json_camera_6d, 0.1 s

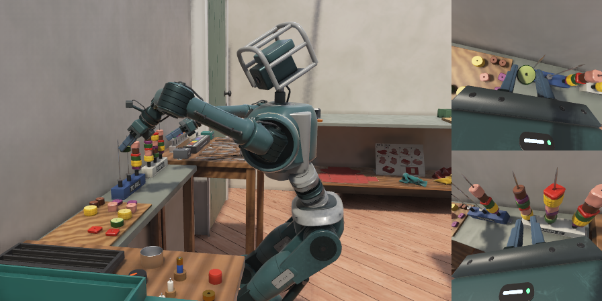R -254 -59 1796, -84 54 -10, -24 -19 95, 16. L -360 -16 1436, -67 69 26, 16 -21 97, 36. Base. Camera 1264, 0 -98 -21
{"right": {"position": [-0.254, -0.059, 1.796], "rotation": [-0.491, -0.820, -0.294, -0.243, -0.195, 0.950], "gripper": 0.016}, "left": {"position": [-0.360, -0.016, 1.436], "rotation": [-0.721, -0.693, -0.027, 0.162, -0.206, 0.965], "gripper": 0.036}, "base": [0.000, 0.000, 0.000]}

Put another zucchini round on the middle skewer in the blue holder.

{"right": {"position": [-0.254, -0.059, 1.796], "rotation": [-0.491, -0.820, -0.294, -0.244, -0.194, 0.950], "gripper": 0.016}, "left": {"position": [-0.347, -0.050, 1.480], "rotation": [-0.720, -0.693, -0.026, 0.163, -0.206, 0.965], "gripper": 0.035}, "base": [0.000, 0.000, 0.000]}
